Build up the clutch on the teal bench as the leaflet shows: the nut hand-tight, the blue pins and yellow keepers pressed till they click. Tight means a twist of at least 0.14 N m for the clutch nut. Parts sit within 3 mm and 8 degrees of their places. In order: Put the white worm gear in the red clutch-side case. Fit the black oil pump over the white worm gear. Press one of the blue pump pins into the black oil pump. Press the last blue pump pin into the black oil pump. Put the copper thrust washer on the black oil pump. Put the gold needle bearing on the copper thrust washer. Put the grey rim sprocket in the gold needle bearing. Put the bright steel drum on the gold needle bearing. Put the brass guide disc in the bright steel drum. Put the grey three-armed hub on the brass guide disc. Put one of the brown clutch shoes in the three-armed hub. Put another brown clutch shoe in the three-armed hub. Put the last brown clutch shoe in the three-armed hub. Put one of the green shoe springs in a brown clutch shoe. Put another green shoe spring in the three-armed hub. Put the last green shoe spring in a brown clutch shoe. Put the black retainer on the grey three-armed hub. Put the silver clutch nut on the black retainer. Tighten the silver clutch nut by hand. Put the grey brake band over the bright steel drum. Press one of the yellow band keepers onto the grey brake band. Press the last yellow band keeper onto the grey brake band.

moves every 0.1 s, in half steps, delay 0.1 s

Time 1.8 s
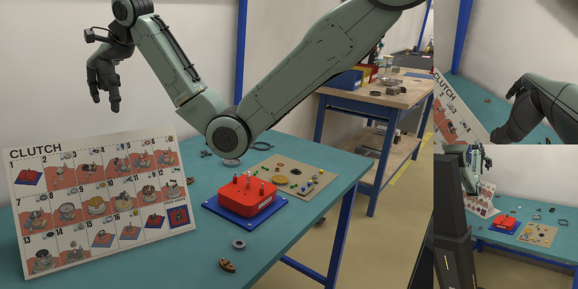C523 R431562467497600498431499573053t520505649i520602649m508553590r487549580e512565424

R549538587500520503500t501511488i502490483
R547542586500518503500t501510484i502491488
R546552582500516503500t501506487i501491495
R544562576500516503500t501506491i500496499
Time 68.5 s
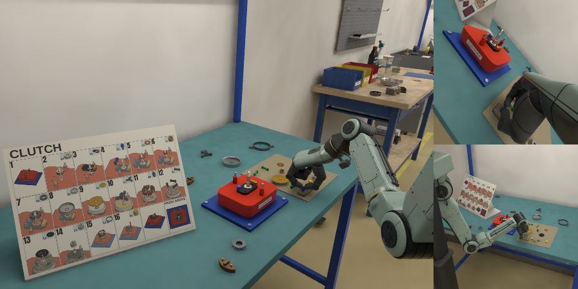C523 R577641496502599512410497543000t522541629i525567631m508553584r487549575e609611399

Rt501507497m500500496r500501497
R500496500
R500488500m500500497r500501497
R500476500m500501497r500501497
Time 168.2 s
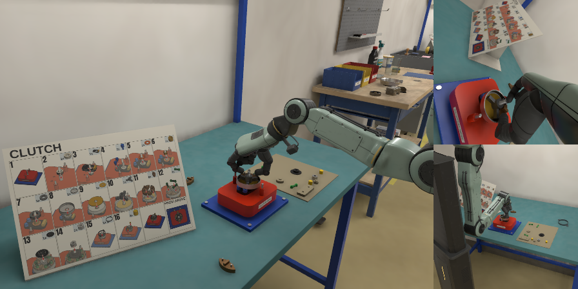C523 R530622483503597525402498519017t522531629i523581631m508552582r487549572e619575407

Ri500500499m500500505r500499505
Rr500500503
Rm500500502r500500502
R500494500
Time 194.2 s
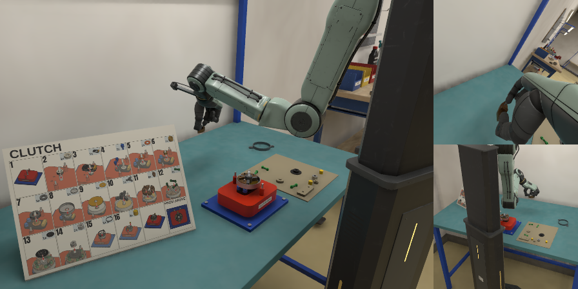C523 R491609550487599510546497589014t522533629i523577631m508554576r487552567e563572477

R503490513500534500500
R503492513500528500500
R502494509499518498500
R501496504499512498500
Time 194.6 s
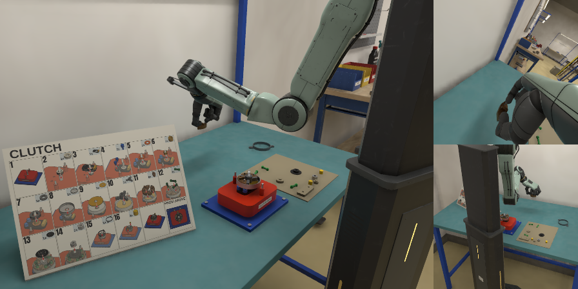C523 R491607552489599512563497577014t522533629i523577631m508554576r487552567e557570480

hold
hold
hold
B498500500
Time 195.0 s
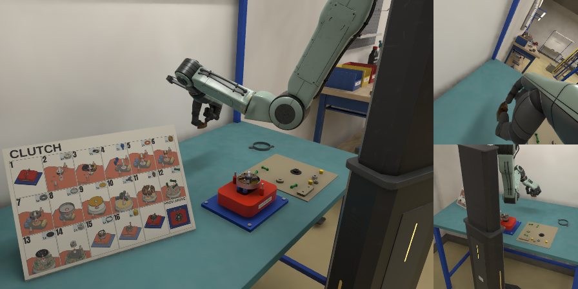C523 R491607553490599512566497575014t522533629i523577631m508554576r487552567e555569481

B492500500
B484500500
B475500500
B467500500
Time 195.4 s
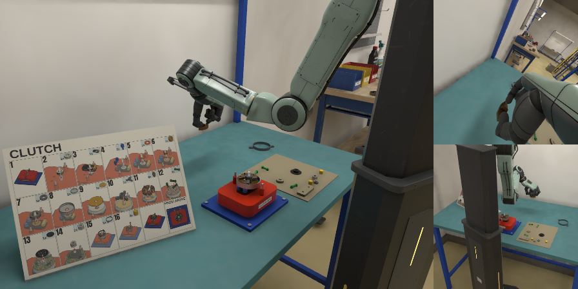C523 R494607547491599512566497575014t522533629i523577631m508554576r487552567e558569476

B459500500
B453500500
B448500500
B445500499
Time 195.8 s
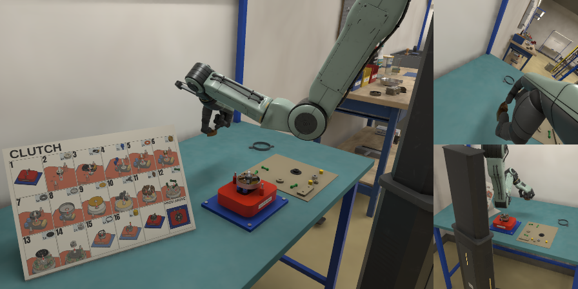C523 R504607529491599512566497575014t522533629i523577631m508554576r487552567e568569457

B442500499
B440500500
B439500500
Rt501510495i502489496 B441500500
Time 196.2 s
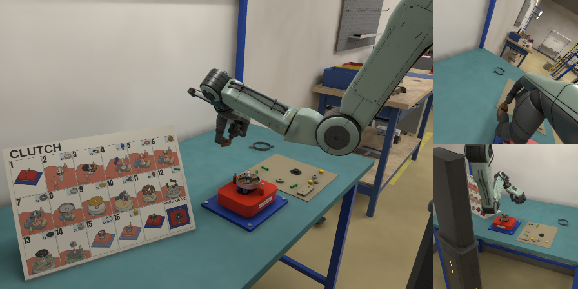C523 R516607505490599512566497575014t522533629i523577631m508554576r487552567e580569434

B444500500
B447500500
B451500500
B458500500
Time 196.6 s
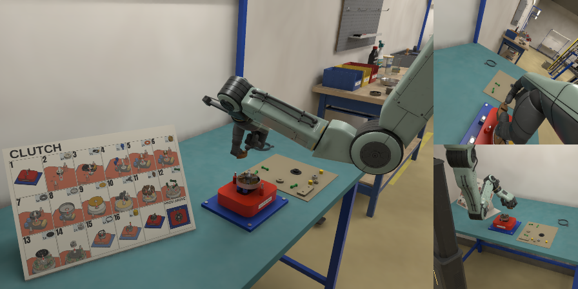C523 R526607486490599513566497575013t523534629i524577632m508554576r487552567e589569418

B465500500
B472500500
B480500500
B488500500
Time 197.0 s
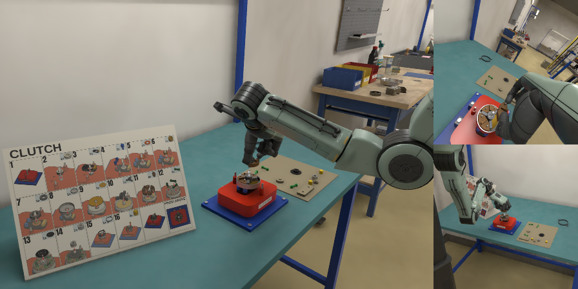C523 R534607472490599513566497575013t523534629i524577632m508554576r487552567e597569401

hold
hold
hold
hold
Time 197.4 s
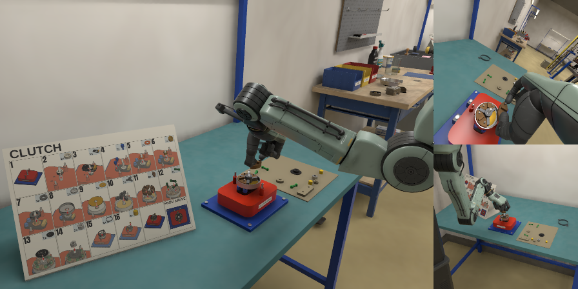C523 R534607472490599512566497575013t523534629i524577632m508554576r487552567e598569400

hold
R501512504
R502528511
R502534511
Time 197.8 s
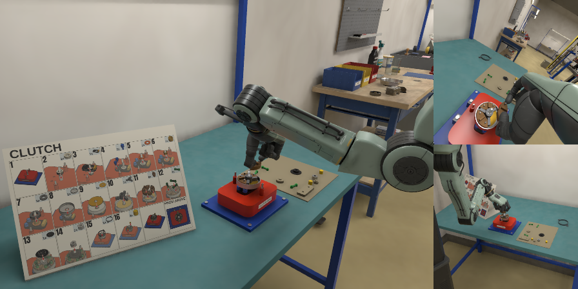C523 R534610473491599512566497575013t523534629i524578632m508554576r487552567e598569401

R500530506
R500518500
R502504499
hold
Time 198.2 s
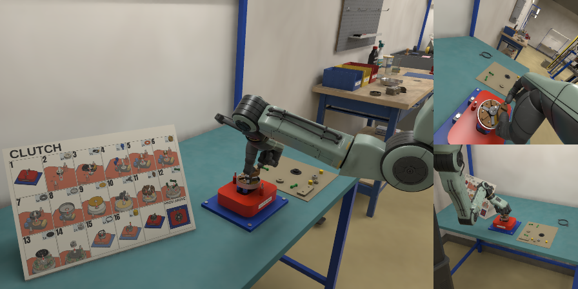C523 R534614473491599512566497575013t523534629i524578632m508554576r487552567e598569401

hold
hold
hold
hold
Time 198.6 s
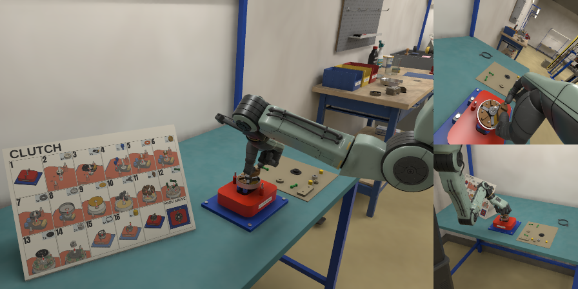C523 R534614474490599512566497575013t523534629i524578632m508554576r487552567e598569401

R502500496500496500500
R500506494500494500500
R499516496500496500500
R499526498
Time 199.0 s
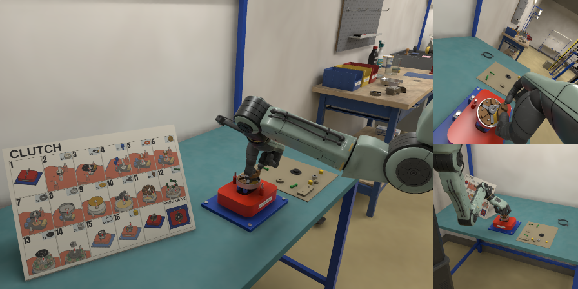C523 R534616473490599512564497577013t523534629i524578632m508554576r487552567e599569400

R500526500500498500500
R500520500500496500500
R503516500500496500500
R503512500500496500500
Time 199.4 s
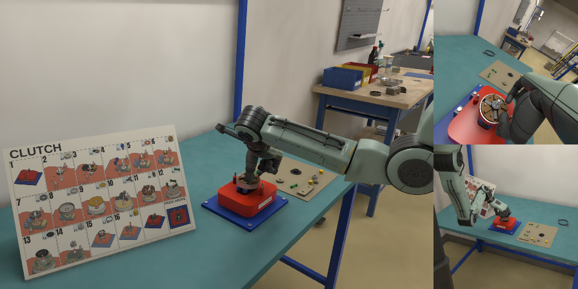C523 R534621473490599512562497578013t523534629i524578632m508554576r487552567e600570400

R501506502500496500500
R500502500
hold
hold
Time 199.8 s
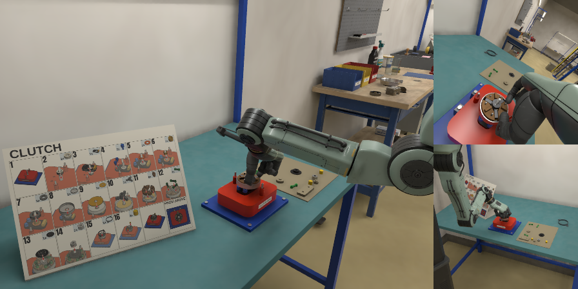C523 R534622473490599512561497580013t523534629i524578632m508554576r487552567e601570399

Rt500507497i501491496
Rt500502499i500497499
Rt500499500i500501500
hold
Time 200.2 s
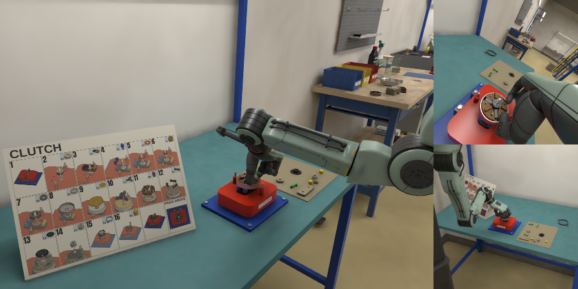C523 R534622473490599512561497580013t523533629i523578632m508554576r487552567e601570399

Rt500499500i500502500
Rt500498500i500502500
Rt500497500i500504500m500499504r500498503
Rt500498500i500503499m500499507r500499506
Rm500500507r500499506
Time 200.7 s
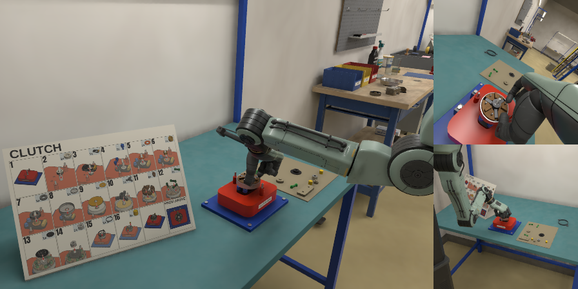C523 R534622473490599512561497580018t522531629i523581632m508553578r487551569e601570399

Rt500501500m500500507r500499507
Rm500499506r500499506
Rm500499505r500498505
Ri500499500
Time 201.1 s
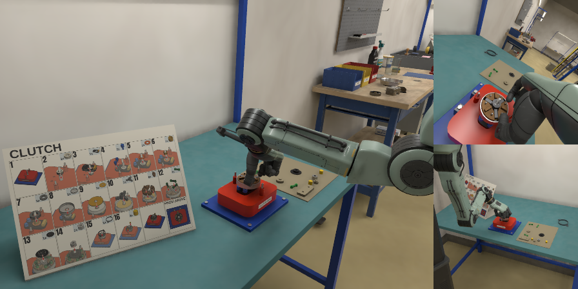C523 R534622473490599512561497580018t522531629i523582631m508553586r487549577e601570399

Rm500500502
hold
R500498500
R500488500
R503474503t500498500i499502500
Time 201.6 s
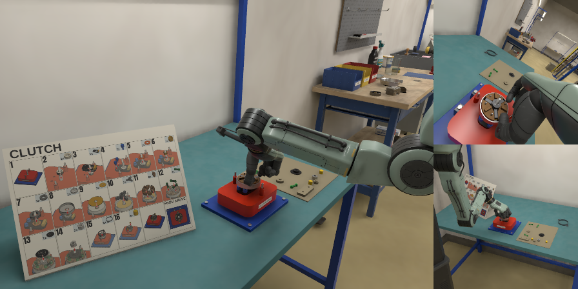C523 R534621473490599512561497580017t522531629i523581631m508552590r487548580e601570399

R516462513499504498500t500495500i499505500
R532458525497508497500
R551472544496512495500
R567496556495514494500
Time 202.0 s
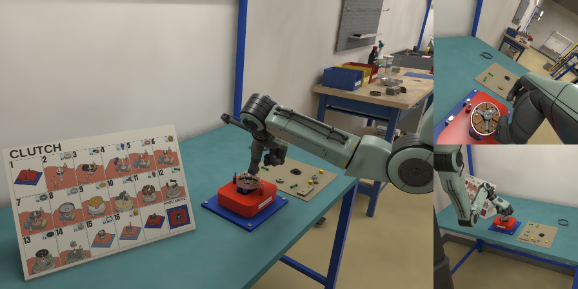C523 R539613477492599511564497577023t522527629i522586631m508552590r487548580e601570401

R571520561495516494500
R571536561495516494500
R568546558495516494500
R567554553498516494500
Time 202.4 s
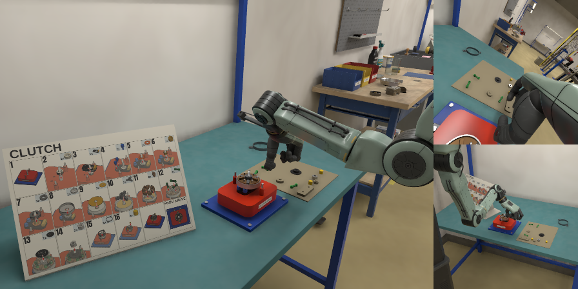C523 R555619490497600506572498569024t522526629i522586631m508552590r487548580e603569406

R563560552498514494500
R559564550496512495500
R548562541497510497500
R536556530497508497500
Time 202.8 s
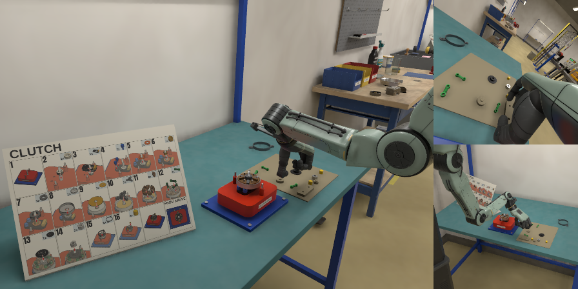C523 R570634502501600502580498561024t522526629i522586631m508552590r487548580e603567414

R521540519
R509524508502502499500
R504512502
R500504500
